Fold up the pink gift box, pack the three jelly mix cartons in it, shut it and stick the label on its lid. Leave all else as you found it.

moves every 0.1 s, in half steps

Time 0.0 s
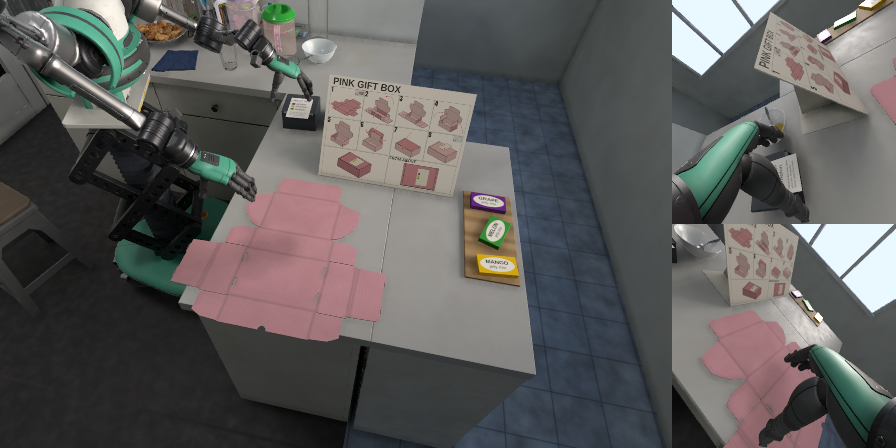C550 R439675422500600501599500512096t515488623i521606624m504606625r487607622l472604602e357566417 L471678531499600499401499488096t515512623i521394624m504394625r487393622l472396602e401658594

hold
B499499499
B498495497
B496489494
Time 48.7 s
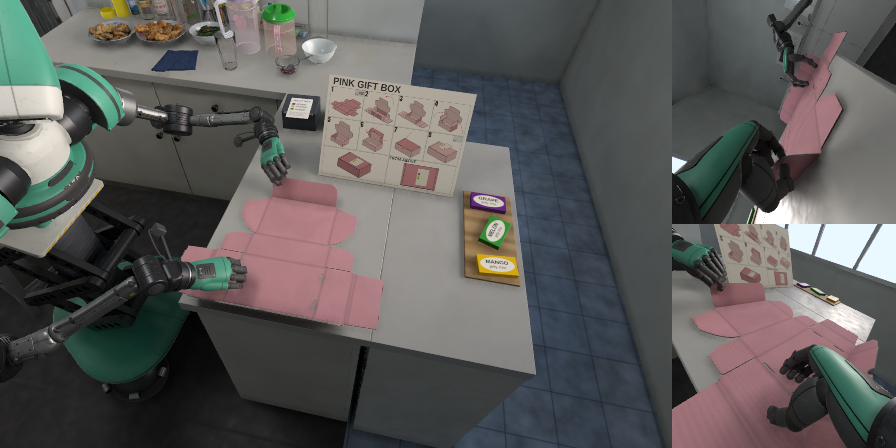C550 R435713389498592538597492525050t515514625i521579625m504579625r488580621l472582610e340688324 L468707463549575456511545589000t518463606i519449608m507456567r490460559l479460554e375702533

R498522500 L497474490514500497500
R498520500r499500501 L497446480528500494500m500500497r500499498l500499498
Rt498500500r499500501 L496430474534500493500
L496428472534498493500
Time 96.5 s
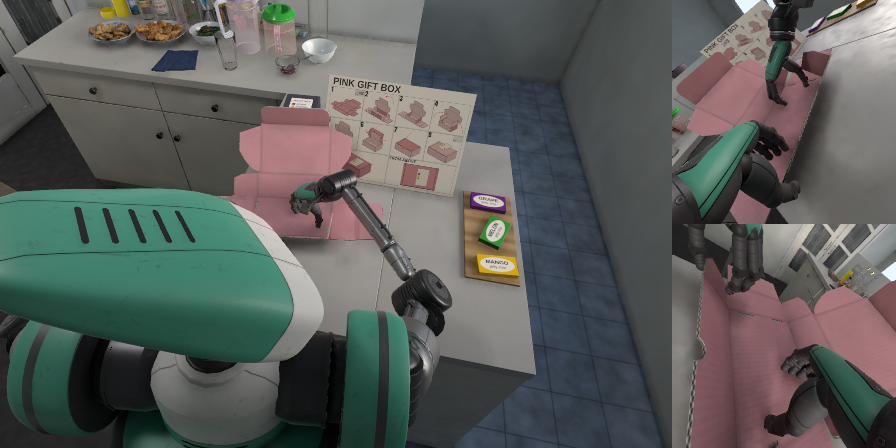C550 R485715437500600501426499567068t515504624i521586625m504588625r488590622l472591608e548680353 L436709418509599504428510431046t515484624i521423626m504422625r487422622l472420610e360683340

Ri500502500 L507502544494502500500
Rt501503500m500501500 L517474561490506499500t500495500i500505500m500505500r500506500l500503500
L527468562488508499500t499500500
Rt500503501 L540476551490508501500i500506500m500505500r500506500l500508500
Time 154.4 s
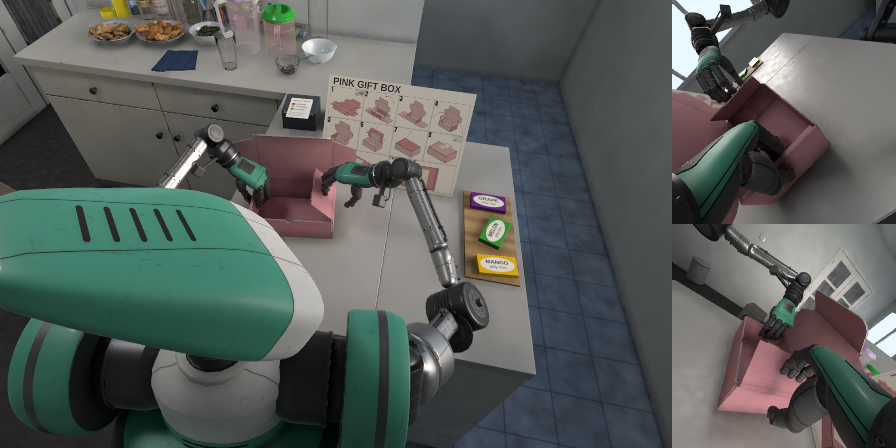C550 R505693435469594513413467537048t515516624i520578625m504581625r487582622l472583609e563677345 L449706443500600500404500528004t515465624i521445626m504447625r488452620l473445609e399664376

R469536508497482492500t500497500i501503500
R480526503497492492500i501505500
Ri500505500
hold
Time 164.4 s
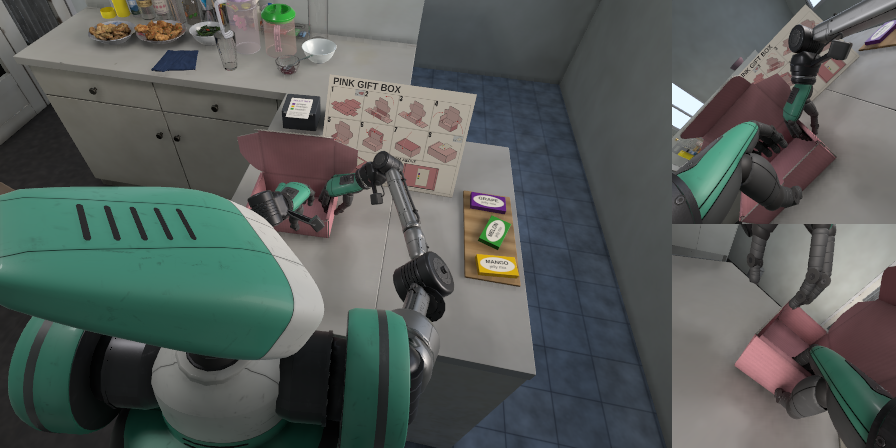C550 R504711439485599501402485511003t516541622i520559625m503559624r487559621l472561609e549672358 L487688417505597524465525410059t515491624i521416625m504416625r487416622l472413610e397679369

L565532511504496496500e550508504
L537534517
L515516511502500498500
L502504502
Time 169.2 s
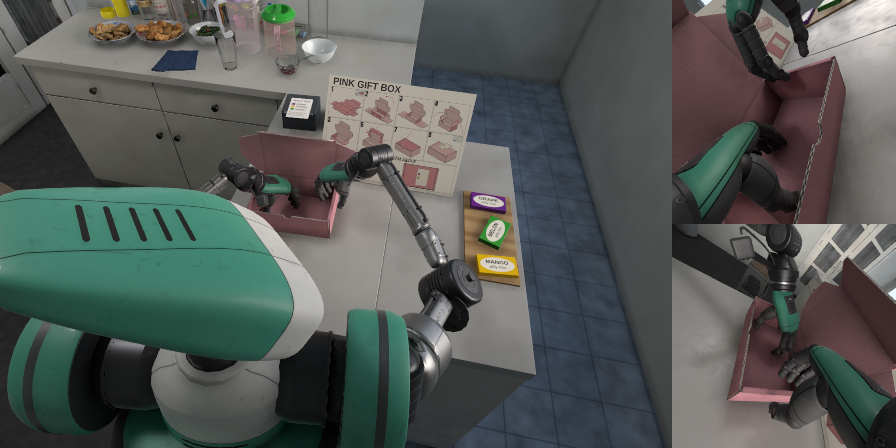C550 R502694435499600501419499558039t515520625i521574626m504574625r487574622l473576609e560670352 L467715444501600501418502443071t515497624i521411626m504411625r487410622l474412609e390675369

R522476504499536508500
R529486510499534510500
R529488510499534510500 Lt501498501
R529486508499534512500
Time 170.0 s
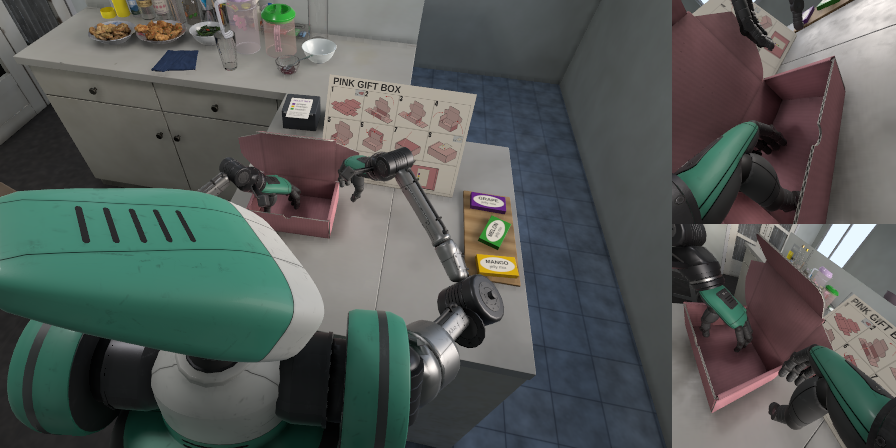C550 R514688438484599503461490591040t515519625i521574626m504575625r487575622l473577609e569671344 L467715444501600501418501443071t514497624i521411626m504411625r487410622l474412609e391675370

R529488508499534510500
R529486508499534510500 L498522498500500500500
R529486508499534510500 Lt502497501
R529486508499534510500 Li500499500m500500501
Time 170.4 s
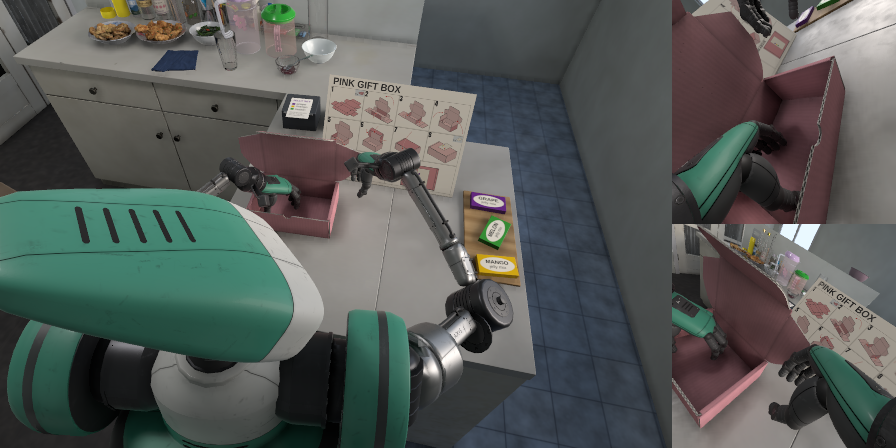C550 R520684439478597508486489598040t515519625i521574626m504575625r487575622l473577609e572670341 L467715444500600501418501443071t514497625i521411626m504411625r487410622l474412609e391675370

R529488508499534510500 Lt503496501
R529488510499534510500 Lt502498500
R529488512499534510500 L496522498t501495500i500502500m500502500
R524490524499530510500 Lt501490500i500506500m500503500
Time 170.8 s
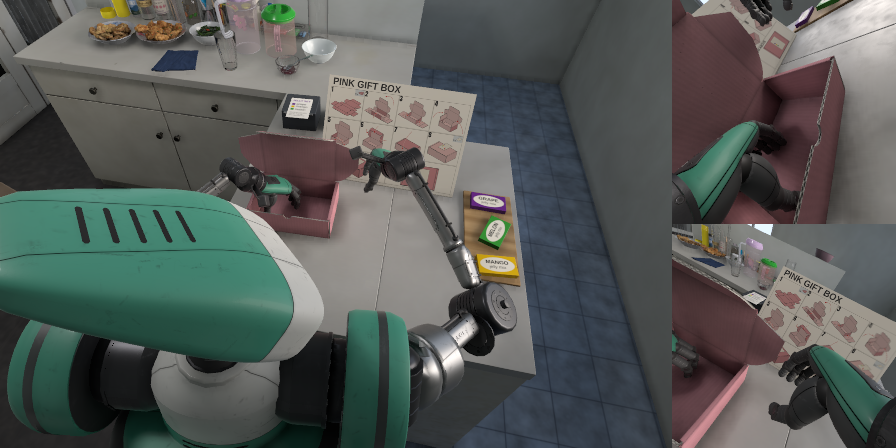C550 R526681441473595514513490599040t515519625i521574626m504575625r487575622l473577609e573670340 L467715444501600501418501443071t514497624i521411626m504411625r487410622l474412609e391675370

R517490541499522508500 Lt501486500i500508500m500504500
R509492570500512504500 Lt501488500i500505500m500503500
R502496584 Lt501490500i500502500
R498500560 Lt501493500m499500500
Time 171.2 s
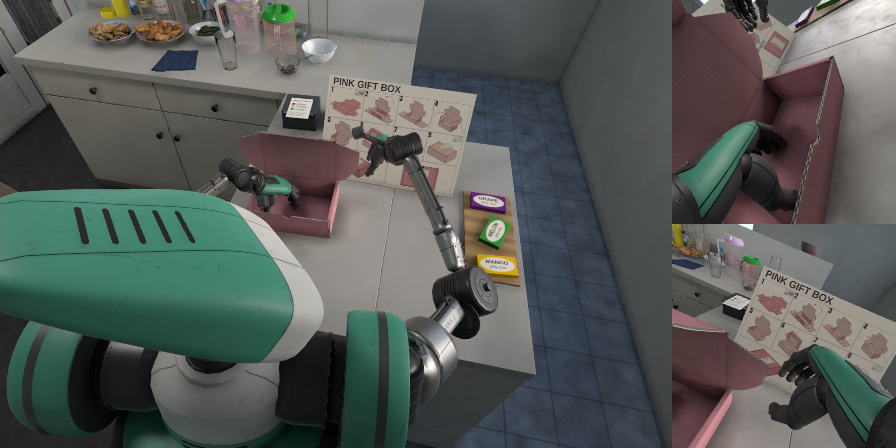C550 R528680455471594515520491597040t515519625i521574626m504575625r487575622l473577609e566668348 L467715444501600501418501443067t514496624i521414625m504413625r487410622l474412609e391675370

R500502524500500498500 Lt501495500i500499500m500499500
Lt501496500
Lt501497500i500498500
hold
hold
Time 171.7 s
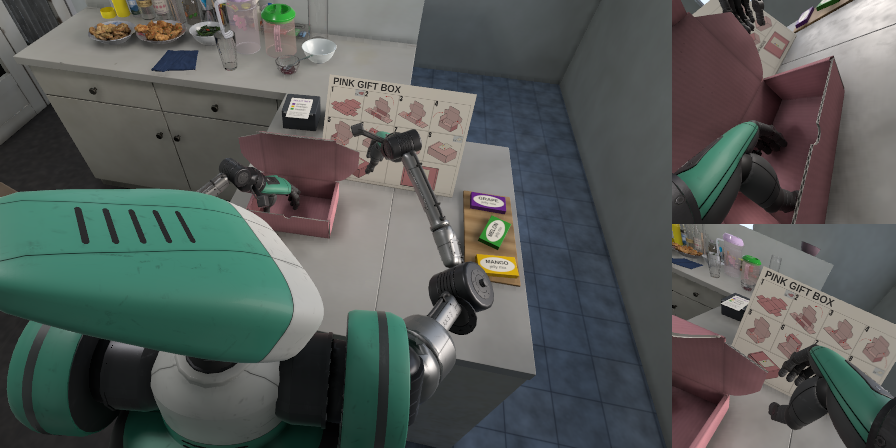C550 R528680456472595515520490597040t515519625i521574626m504575625r487575622l473577609e565667350 L467715444501600501418501443068t514496624i521414625m504413625r487410622l474412609e391675369

Lt501498500m500498500
R502504506 L498520500t501498501i500497500
hold
hold
hold
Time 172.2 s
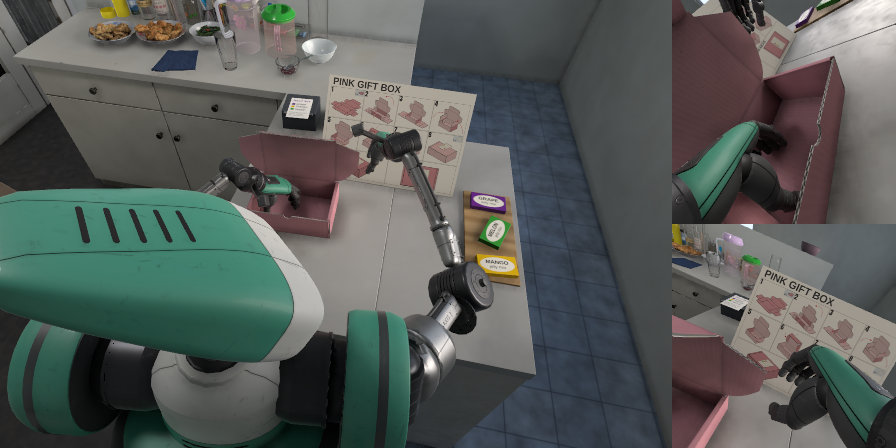C550 R528680456472595515520490597040t515519625i521574626m504575625r487575622l473577609e565667350 L467715444501600501418501443069t514497624i521413625m504411625r487410622l474412609e391675370

Lt501498500
R482512503
R448532504500498500500
R439536487 Ll499497499
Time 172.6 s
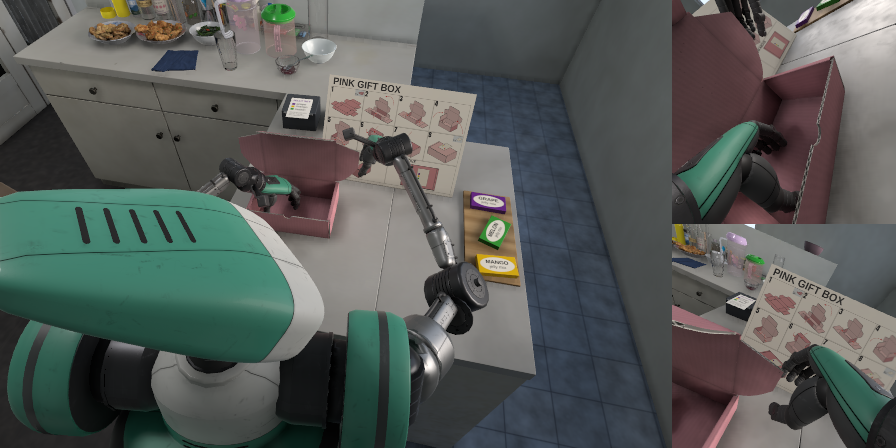C550 R521684456471595515519490598040t515519625i521574626m504575625r487575622l473577609e563669351 L467715444501600501418501443069t514497624i521413625m504411625r487410622l474412609e391675370

R457524455e516518475
R473512434
R473510428
R457512439502500500500
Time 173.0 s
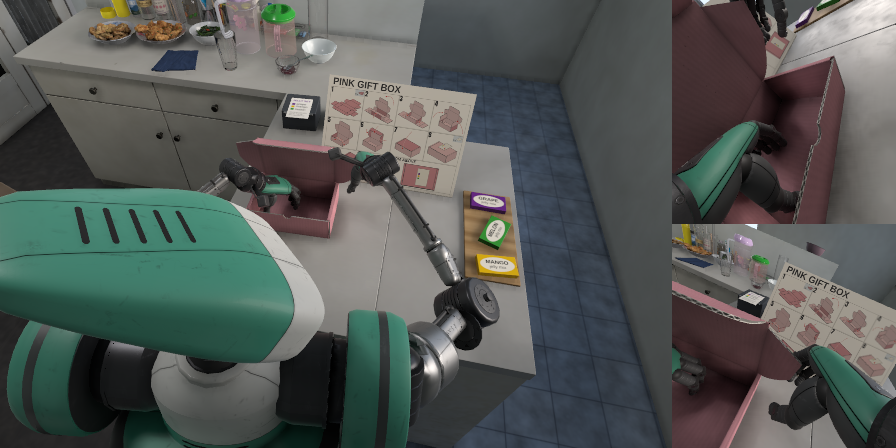C550 R515686442472594517520489597042t515519625i521577626m504575625r487575622l473577609e567673344 L467715444501600501418501443070t514497624i521413625m504411625r487410622l473411609e391675369

R439508460506500500500
R427502489510502497500i500496499
R425498518514504497500i500496499
R433498543514504499500
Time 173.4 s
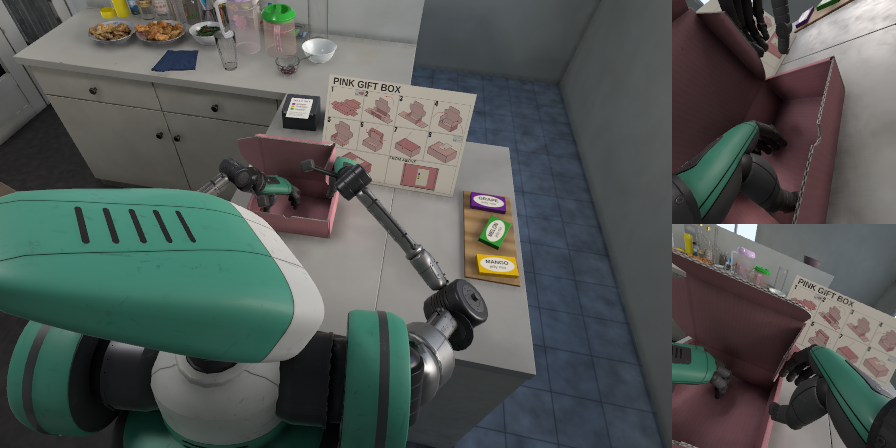C550 R501686441474593526523480595039t515519625i520573625m504575625r487575622l473577609e563677345 L467715444501600501418501443070t514497624i521413625m504411625r487410622l473411609e391675369

R448498560512502499500
R479500536504500500500i502500500
R518500479494498500500e527492486
R558498448488496501500i501502501
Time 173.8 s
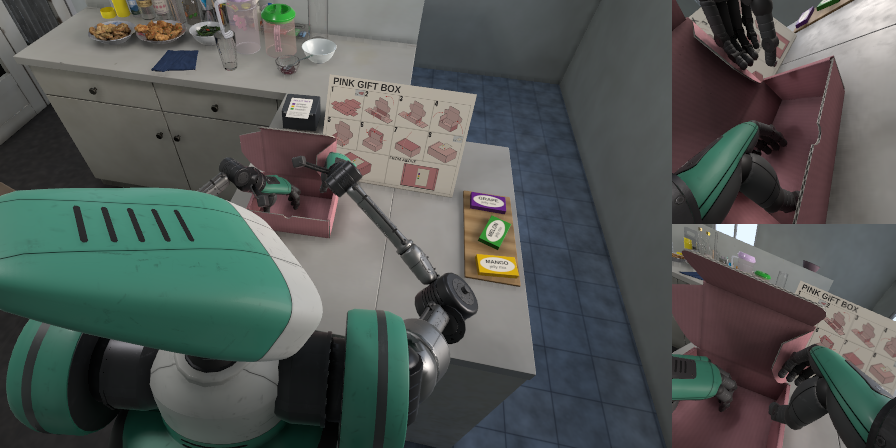C550 R499686443474593526523480595039t515519625i522572625m504575625r487575622l473577609e560677348 L467715444501600501418501443070t514497624i521413625m504411625r487410622l473411609e391675370

R585496456482494503500i500502501
R572496467482490497500t500495500i500507501m500505500r500505500l500505500 L498502500
R536498465483484487500t500489500i500512500m500510500r500511500l500511500 L498470500
R501498460486478477500t500486500i500514500m500514500r500514500l500511500 L498430500
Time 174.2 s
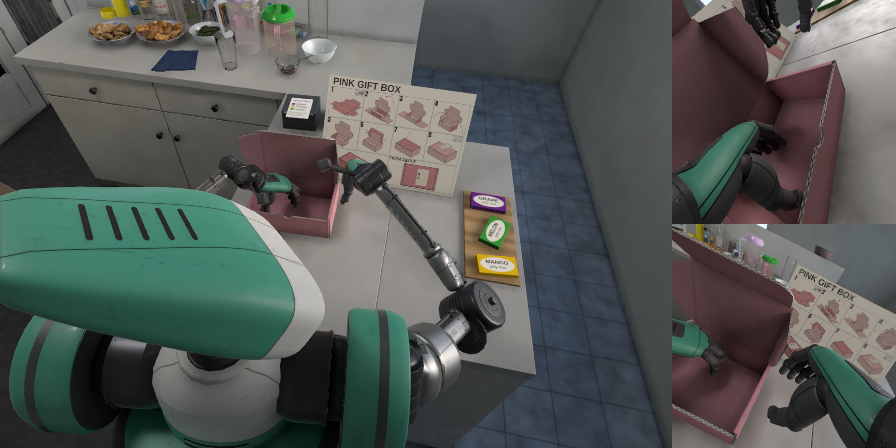C550 R511686434477597513513490599054t515513625i522582626m504582625r487582622l473585609e570673341 L467711444501600501418501443069t515495624i521411625m504411625r487410622l473411609e390675370

R485498455488476473500 L496400498t500501500e491458517
R476500454488476473500 L486406497500494500500t500494500i500506500m500506500r500505500l499504500
R475502456488474475500 L466426499502484498500t500488500i500512500m500511500r500511500l499509500
R470504474490472479500 L444452502502474496500t500498500i500501500m500501500r500507500l499503500
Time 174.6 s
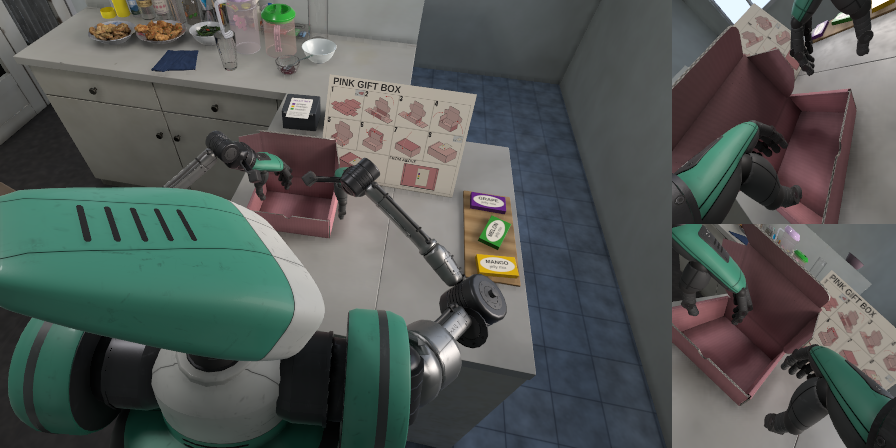C550 R507686424495600502493497600069t515505625i522589626m504589625r487589622l473589609e570670344 L462692444502600502423503436054t515488624i521419625m504418625r487417622l473419611e386668372

R460504503495470486500 L428468503504468496500t500490500i500504500m500502500r500506500l500503498
R454506527497466492500 L420476502504464496500t500499500i500503500m500502500r500502500l500496499
R451508540500462498500 L416478502504462496500t500496500i500505500r500504500l500503500
R449506546502462500500 L422480506502462494500t500497500i500505500m500505500r500505500l500505500
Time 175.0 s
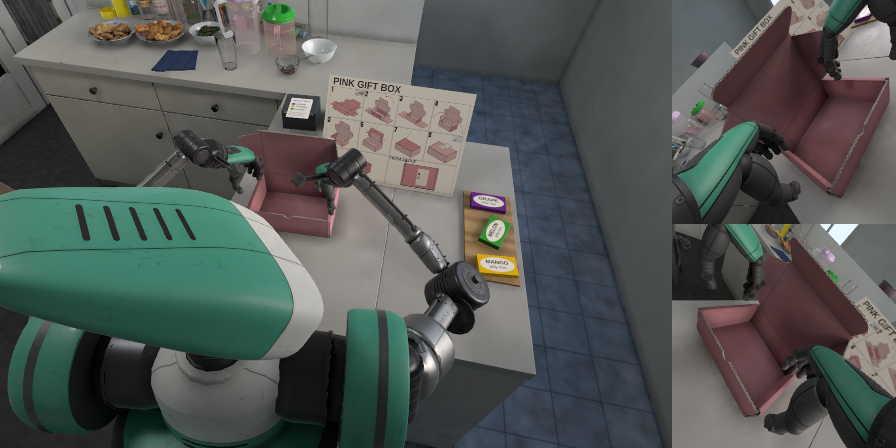C550 R497687430500600500467500594069t515505625i522589626m504590625r487590622l473589609e563669350 L445687445504600506443507418049t515484624i521422625m504420625r487421622l473418609e374667366

R450506550502462502500 L433482515499464490500t500496500i500504500m500505500l500504500
R453514548502464502500 L446484528497468484500m500505500l500503500
R459526541502470502500 L457486539495470480500t500498500i500502500m500501500
R470548530502478502500 L463486545492472477500t501491499i500505499m500501500
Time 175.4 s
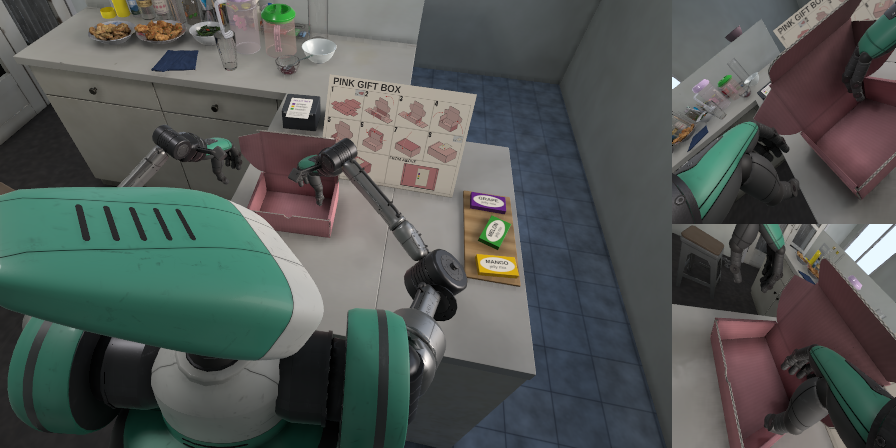C550 R487691439500600500444499583069t515505625i522589626m504590625r487590622l473589609e554669357 L434683451516599505466510407041t515481624i521426625m504424625r487425622l473423609e369667363

R485574515 L465486545494472474500t500499500i500501500e500494504
R496594504500496500500 L472488548494474476500t500502500i500499500m500502500
R500602500e501532482 L480488556495476480500
R500588500 L499488570497484488500
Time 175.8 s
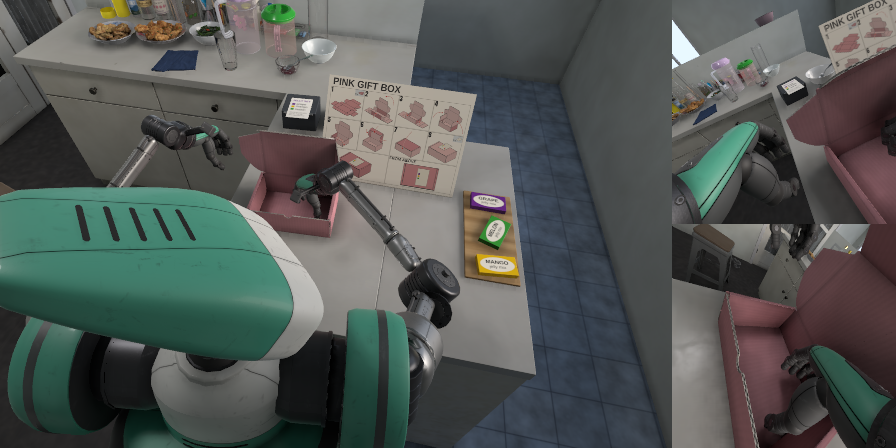C550 R486711440500600500441500581069t515505625i522589626m504590625r487590622l473589609e551675355 L429681463531595505485510402040t515480624i521426625m504426625r487425622l473423609e372666365

R502562502 L518492587500492496500
R502534500 L526496574
R504524498 L515500537
hold
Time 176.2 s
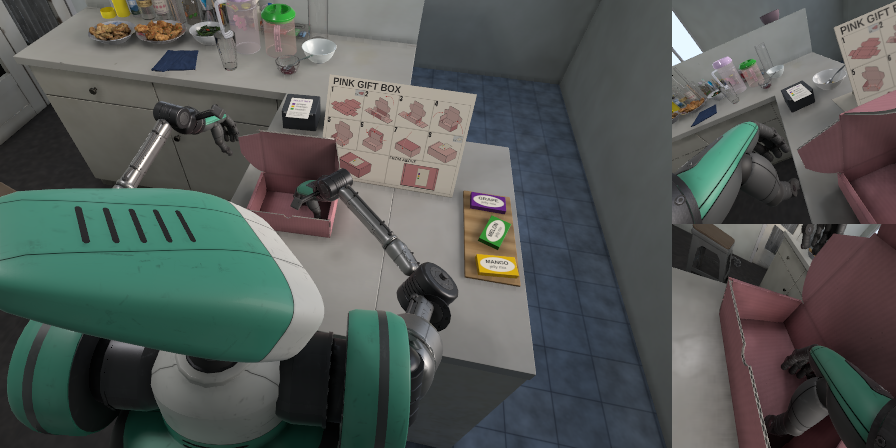C550 R485715441500600500441499581071t515503624i522589626m504590625r487590622l473589609e551676354 L433680474532595505487509401040t515481624i521426625m504426625r487425622l473423609e384661373

R502524498t500502500 L500502502
Rm501499500
Ri499501499 L518512497500500500500
Rt500503500 L547532484
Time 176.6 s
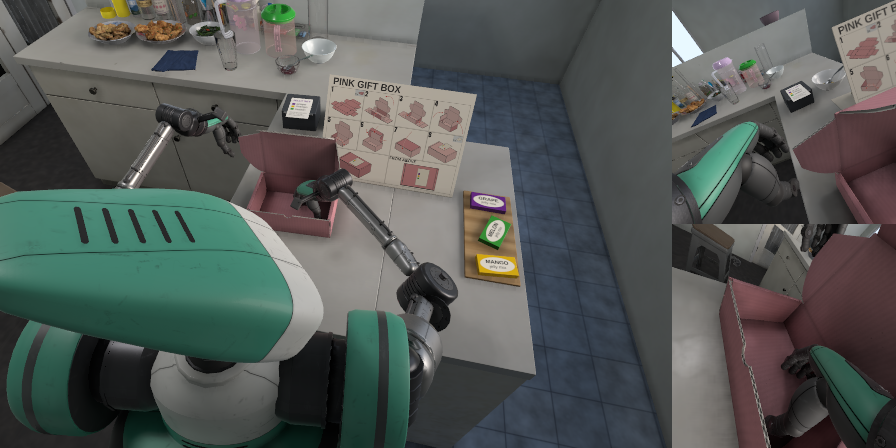C550 R485715441500600501442499581071t515503624i521589625m504590625r487590622l473589609e551677354 L435681473532595506487510401040t515481624i521426625m504426625r487425622l473423609e384662373

Rt500503501 L551536462
Rt500504501 L526522440
Ri500500501m500498501 L503510428e445524462
L502510424e445518462
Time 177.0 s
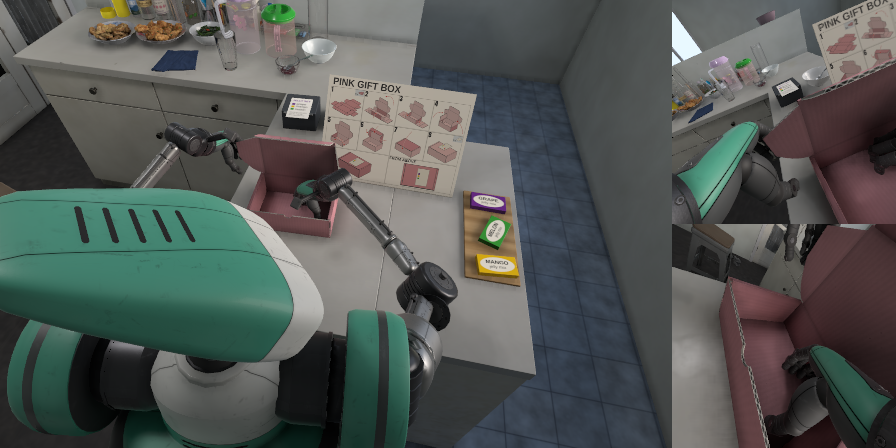C550 R485715441500600500442500581072t515503624i520590625m504590625r487590622l473589609e551676355 L440686460532595506488511401041t515481624i521424625m504426625r487425622l473423609e378669367

Rt500505501 L521508430502498498500
L546506442506498498500i500503500
Rt501504501i501501500l500503499 L566500465510498497500i500505500
Rt501507500i501499500 L578496492514496499500i501505500
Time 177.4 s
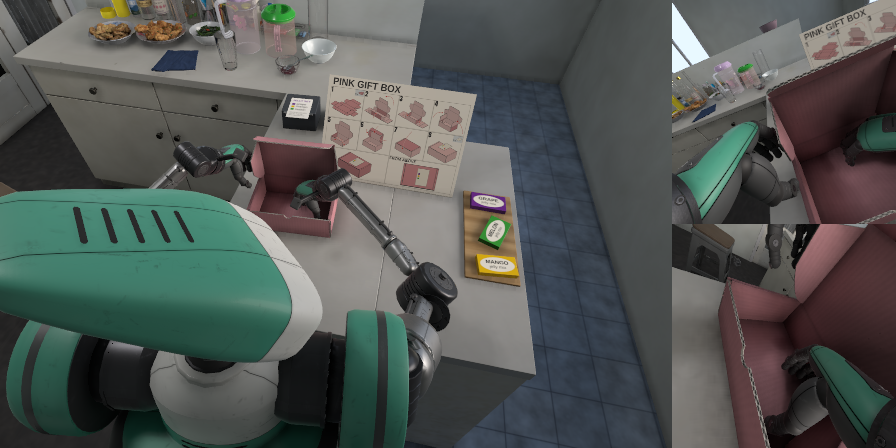C550 R485715441500600501442499581072t515502625i521590626m504589625r487590622l473590609e551677354 L450686450533594513491517402041t515481624i520424626m504426625r487425622l473423609e373673363

Rt501512500i500496500m500497500 L578496520514496499500i501505499
Rt501516500i500494500m500496500 L569498541512498497500
Rt501515500 L532500530
Rt501512500m500498500 L481500489496502500500
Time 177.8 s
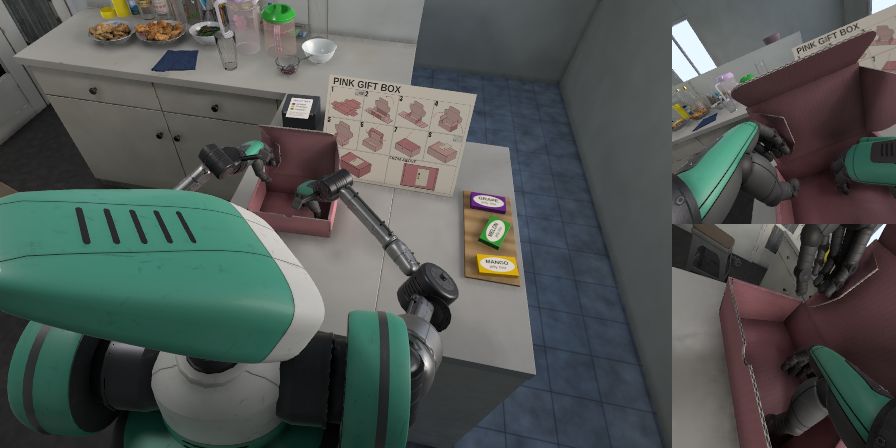C550 R486715440500600500442500581067t515504624i521587626m504587625r487590622l473591608e551677354 L460686454533592519492523403038t515481624i521429625m504426625r487425622l473423609e382674367

R502506500t500508500i500498500 L438498473488504503500i501498501
R500476500t500506500i500499500m500501500 L417498486484506503500i501497501
R500436502t500501500i500501500 L423500492486506507500t500505500i501491501m500494500r500495500l500495500e452476481
R500404500t500495500m500501500r500499500l500499501 L444502476495502512500i500493500
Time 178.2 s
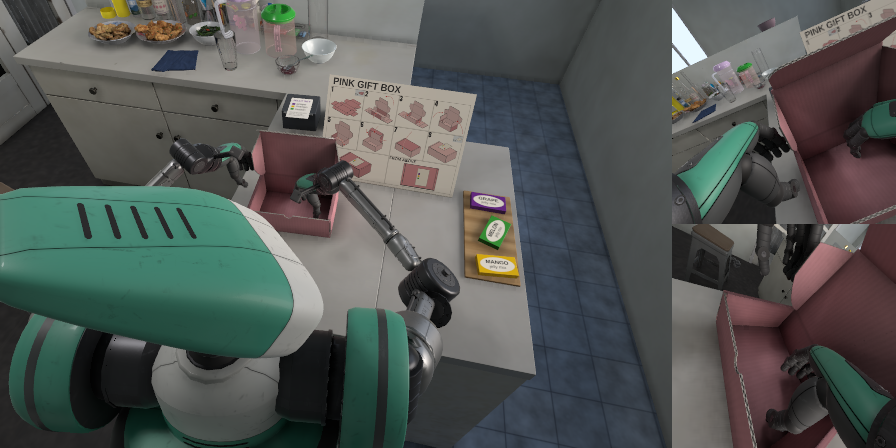C550 R486706441500600500442500581062t515510624i521586626m504588625r487590622l473592608e552675355 L444686450530595510489514402045t515483624i522423626m504423625r487422622l473420610e372672362

R502396496t500494500i500503500m500502500r500501500l500498501 L473504456503500520500i499495500
R504400496500502500500m500501500l500499501 L496512440512500525500m500499500
R514416493500510500500t500495500i500505500m500504500r500503500l500503499 L507518435516498527500
R531442488500520500500t500496500r500503500 L511520435516498527500
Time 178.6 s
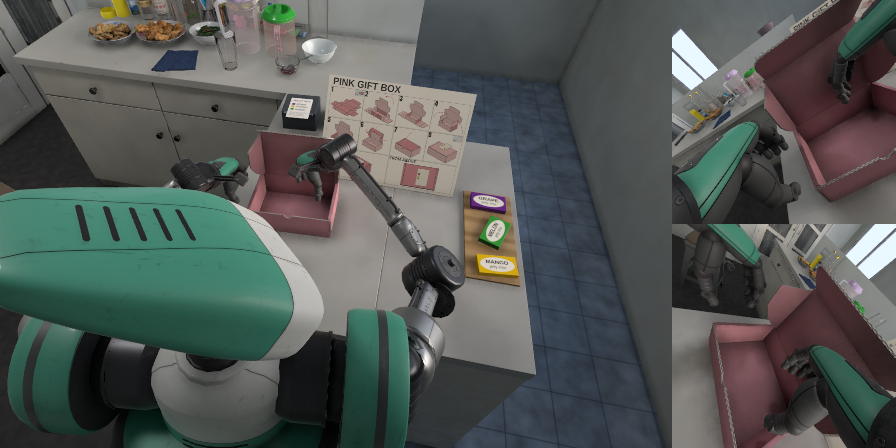C550 R488687439500600501446499584072t515504624i521591626m504591625r487591622l473592608e553667358 L442688437513597520486521403050t515486624i521420626m504421625r487420622l473418610e366672358

R547460480500530500500 L518524451512498523500
R554470476498534500500 L528534474507500514500
R558476476498536500500e539490479 L527532492502500506500
R558478476498538500500e538488477 L514518499
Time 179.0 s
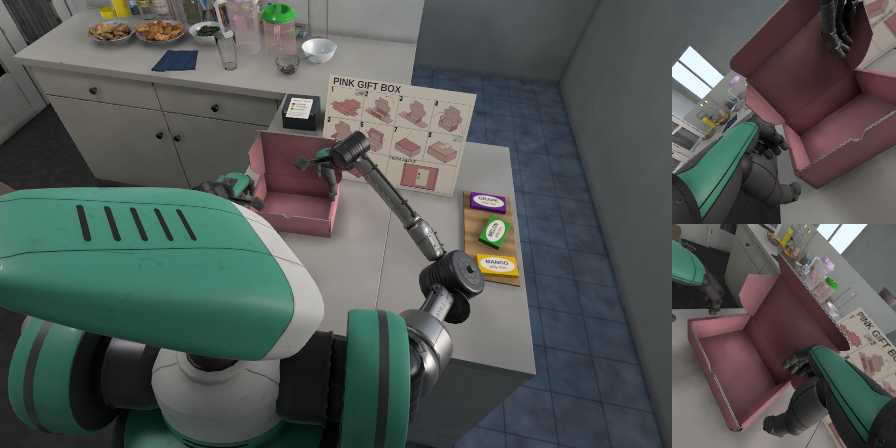C550 R500680435500600501470499595075t515502624i521592626m504592625r487593622l473594607e560665354 L447695432504597524485524404050t515486624i521420626m504421625r487420622l473418610e368675357

R558478476498538500500
R558476476498536500500
R558476476498536498500l499500500
R558476476498538498500
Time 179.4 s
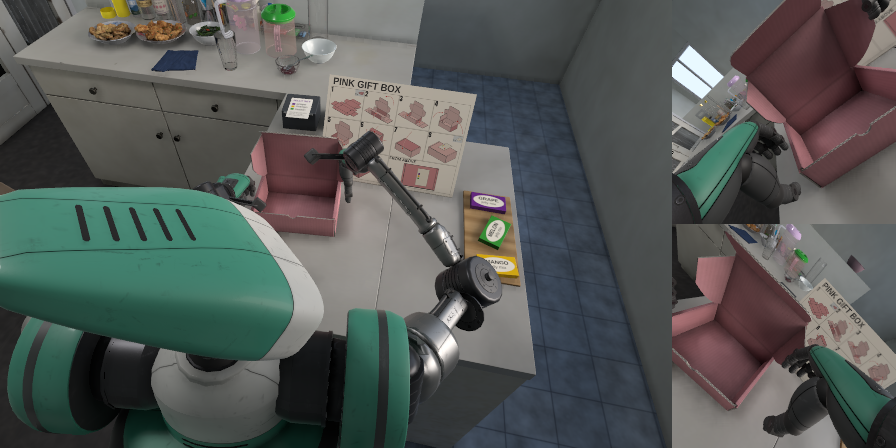C550 R513675429500600500497500600076t515502624i521592626m504592625r487593622l473593608e567663350 L447695432504597524485524404050t515486624i521420626m504421625r487420622l473418610e368675357

R545482481500530500500
R521492490
hold
R498500500498500498500
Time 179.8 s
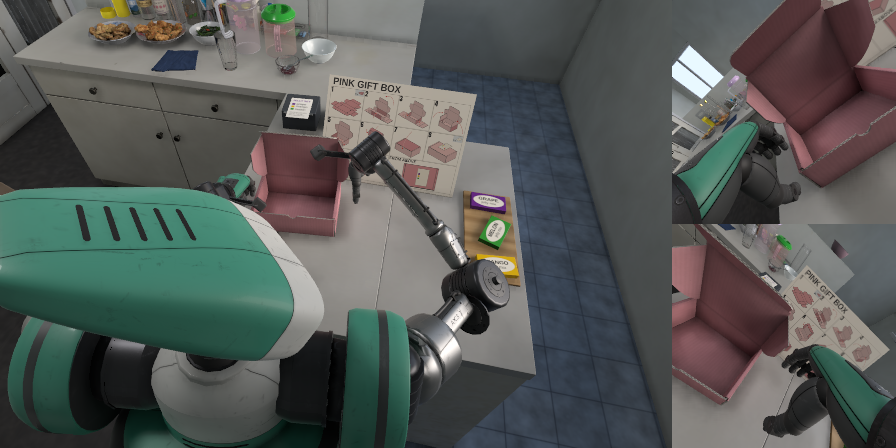C550 R517673427500600500507500600076t515501624i521592626m504592625r487593622l473592608e570663347 L447695432504597524485524404050t515486624i521420626m504421625r487420622l473418610e368675357

R498500500
hold
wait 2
R500498496
R498496496
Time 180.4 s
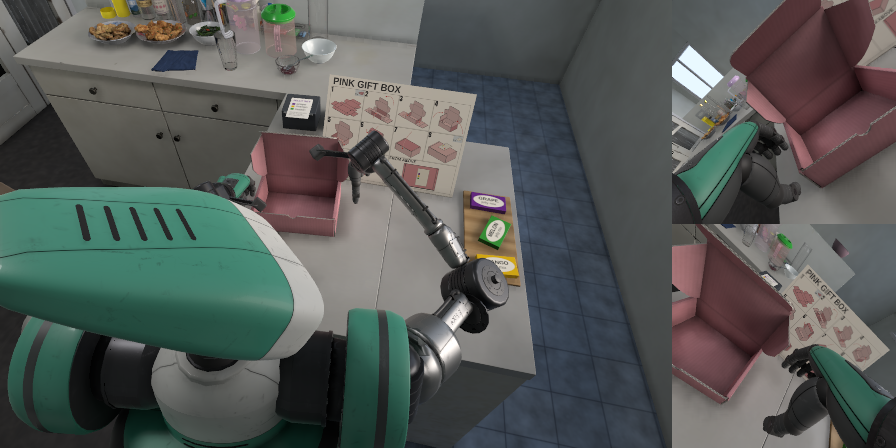C550 R517673427500600500507500600076t515501624i521592626m504592625r487593622l473592608e569662348 L447695432504597524485524404050t515486624i521420626m504421625r487420622l473418610e368675357

hold
hold
L502502498
L512510493500496500500
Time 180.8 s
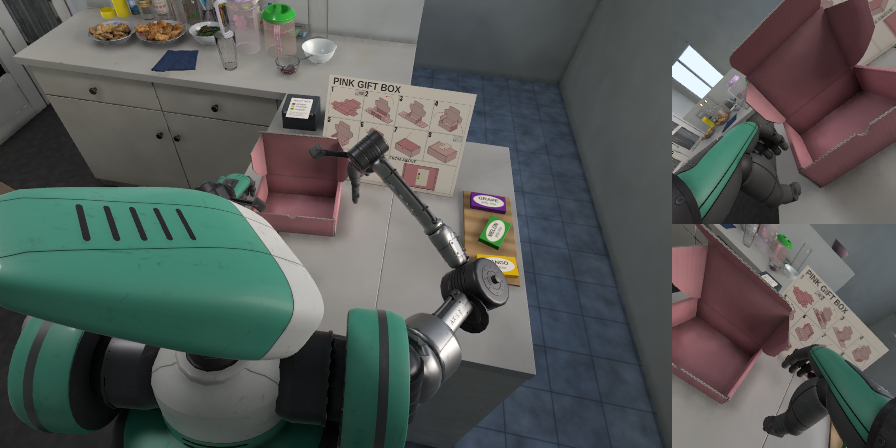C550 R517673427500600500507500600076t515501624i521592626m504592625r487593622l473592608e569662348 L447695432504597524485524404050t515486624i521420626m504421625r487420622l473418610e368675357

L521518488500492500500
L517522491
L506522498
L500522500
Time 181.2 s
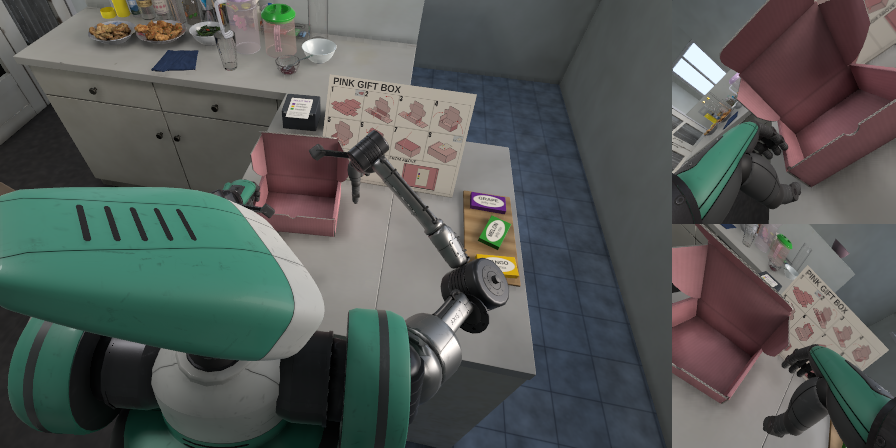C550 R517673427500600500507500600076t515501624i521592626m504592625r487593622l473592608e569662348 L450698431503597525488525404050t515486624i521421625m504421625r487420622l473418610e371678358

R500500500 L498528498
L498528500
Li501502500
hold
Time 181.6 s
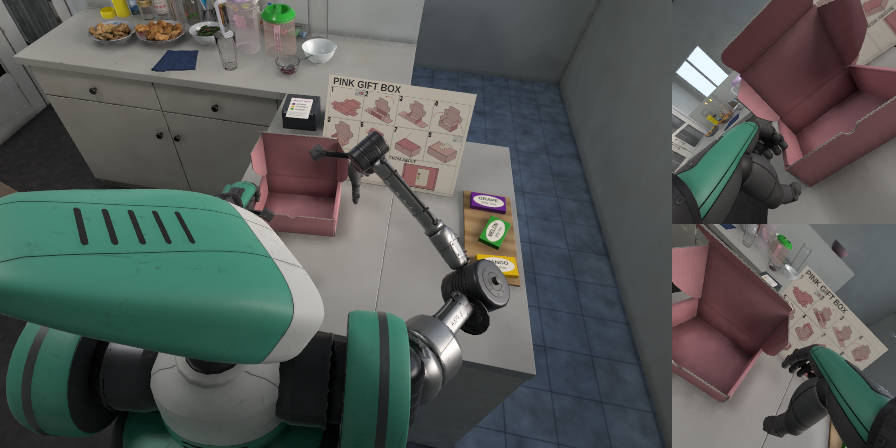C550 R517673426500600500507500600076t515501624i521592626m504592625r487593622l473592608e569662348 L450699430504596527488528405051t515486624i521419625m504421625r487420622l473418610e370678357

L498520502i501503500
L498492502i501503501e503488512
L494460504t500503500i501500501m500497500r500497500l500497500e501478518
L481438511498506500500t500507500i500495501m500492500r500493500l500495500e487470509
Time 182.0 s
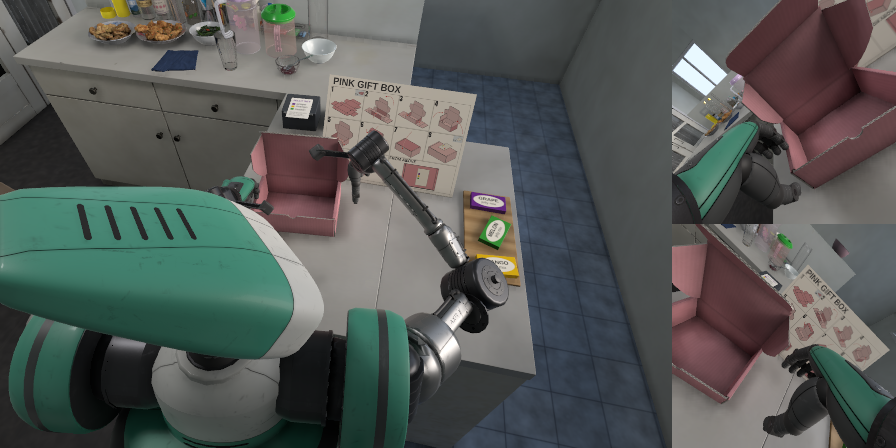C550 R517673427500600500507500600076t515501624i521592626m504592625r487593622l473592608e569663348 L449694431503597525488525404053t515487624i522420626m504419625r487418622l473416610e370676358

L463436517504514498500i499493500m500493500
L438450529508522495500
L421462538510528493500l500498500
L411468543510530493500
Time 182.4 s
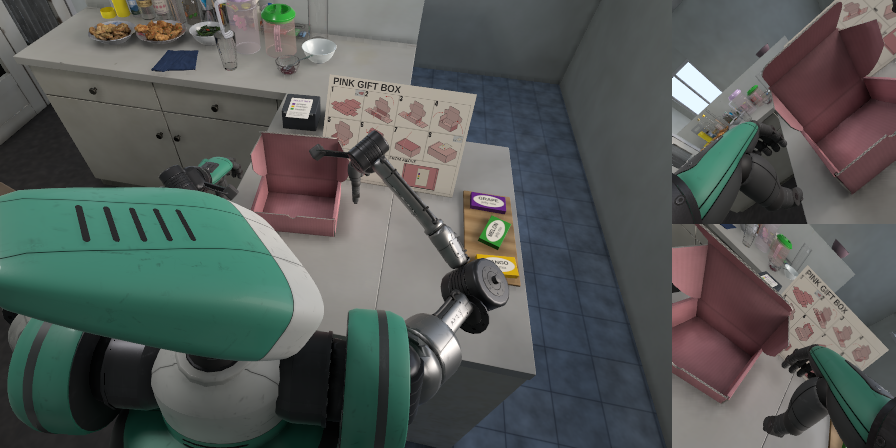C550 R517673427500600500507500600076t515501624i521592626m504592625r487593622l473592608e569662348 L436684438511595529472531409064t515493624i521414626m504413625r487413622l473411609e360669353

L411468545512530493500
L413468543512532493500
L411468543512532493500
L411466545513530491500
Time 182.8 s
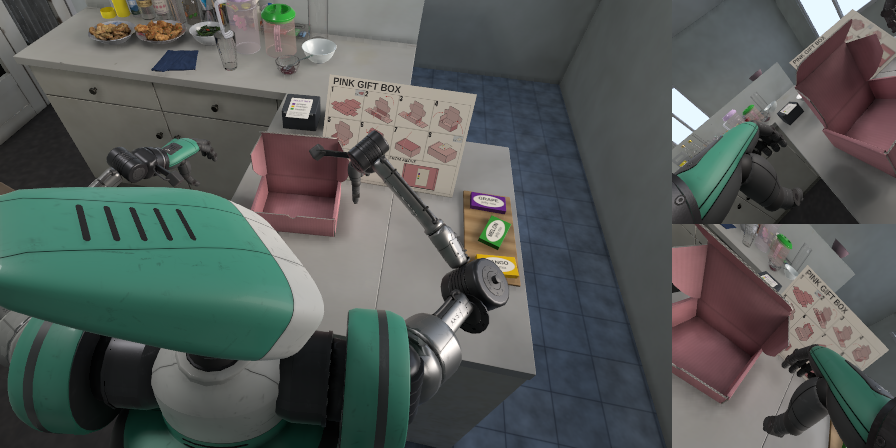C550 R517673427500600500507500600076t515501624i521592626m504592625r487593622l473592608e569662348 L417676448523591533454540421064t515493624i521414626m504413625r487413622l473411609e350661345

L411468547513530491500
L411468547512530493500
L413466545512532493500
L413466545514532493500
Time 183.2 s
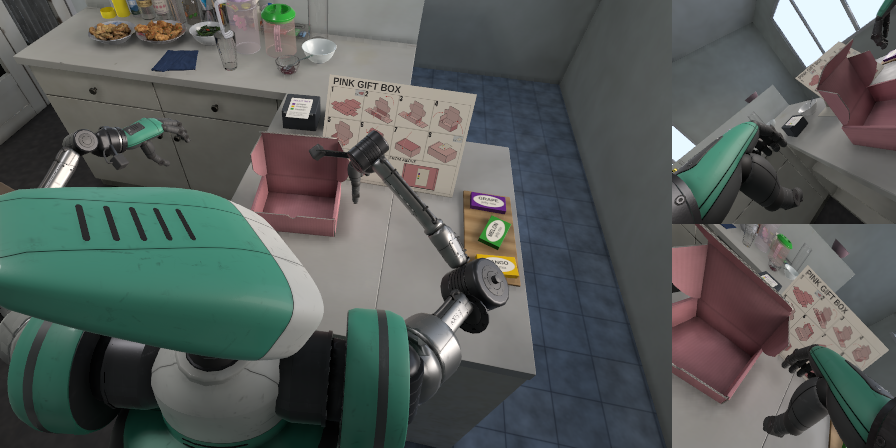C550 R517673427500600500507500600076t515501624i521592626m504592625r487593622l473592608e569662348 L398669458536587535441550437065t515493624i521414626m504413625r487413622l473411609e351661347

L421468542514530493500
L452482526508518495500
L484494507502506500500
hold
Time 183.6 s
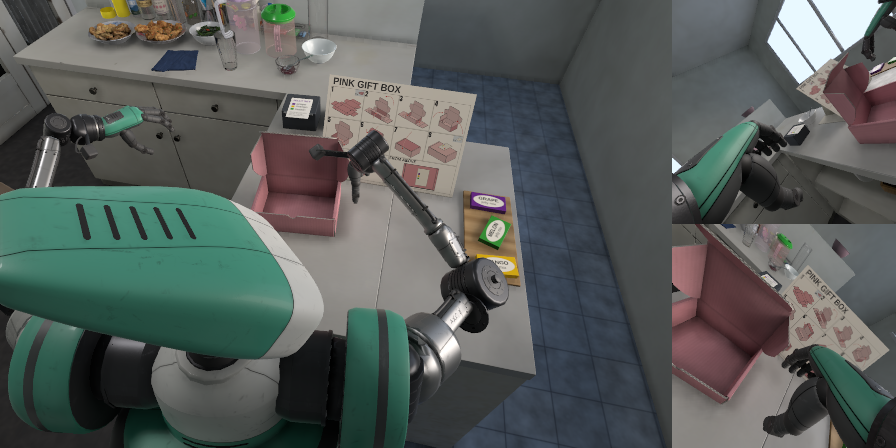C550 R517673427500600500507500600076t515501624i521592626m504592625r487593622l473592608e569662348 L390666462542584534435555447065t515493624i521414626m504413625r487413622l473411609e358661355

hold
hold
hold
R500506500e498512502 L500508502e504512504
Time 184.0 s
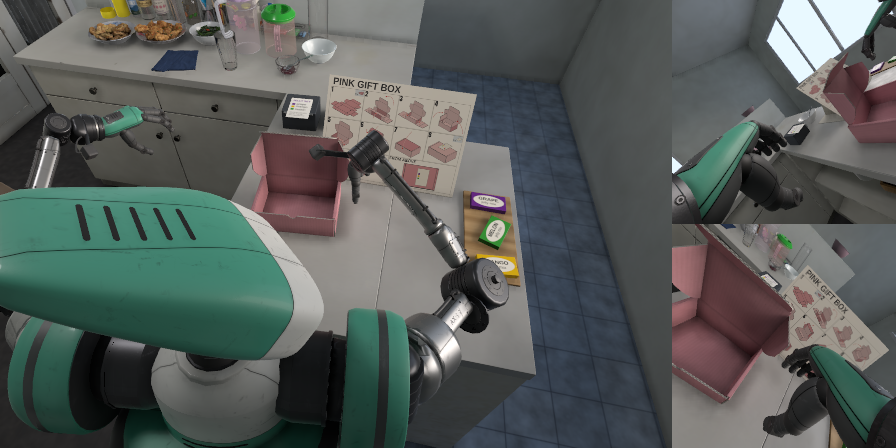C550 R517673427500600500507500600076t515501624i521592626m504592625r487593622l473592608e569662348 L390666462542584535435554446065t515493624i521414626m504413625r487413622l473411609e358661355

R500524500e488544507 L500524502e515546511
R500544502498500500500e481574513 L502544502e521576516
R500552504e481586515 L500554504498500500500e521586518
R498548502e481584517 L498548504e519582519
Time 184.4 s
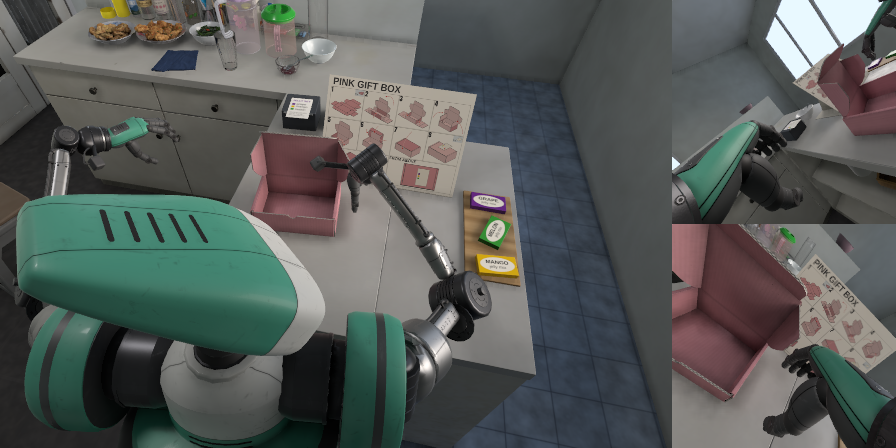C550 R517683428500600499507501600076t515501624i521592626m504592625r487593622l473592608e566676350 L390676463542584534436554446065t515493624i521414626m504413625r487413622l473411609e361674358

R498534498e481576519 L500534498e517576517
R500514496e482560521 L500512494502500500500e513560517
R500496496502500500500e483532513 L500496496e513530511
Re490510505 L500490498e508506505
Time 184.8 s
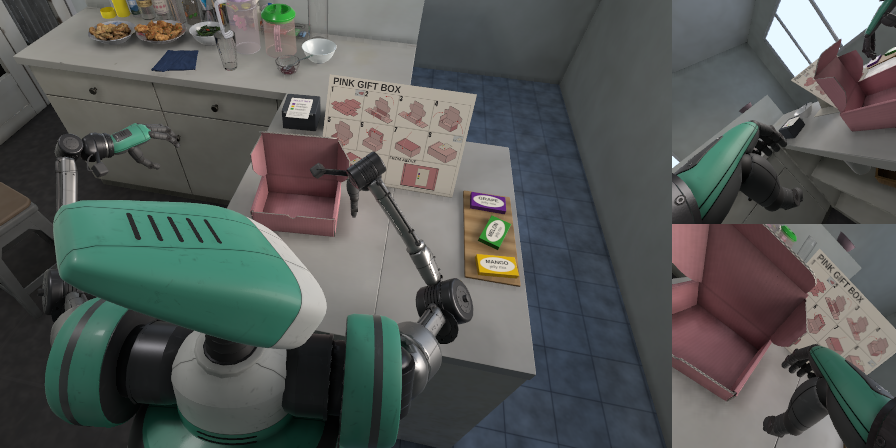C550 R517685427499600500507500600076t515501624i521592626m504592625r487593622l473592608e563689354 L390678462542584535436554446065t515493624i521414626m504413625r487413622l473411609e365687361

hold
hold
hold
B500498500
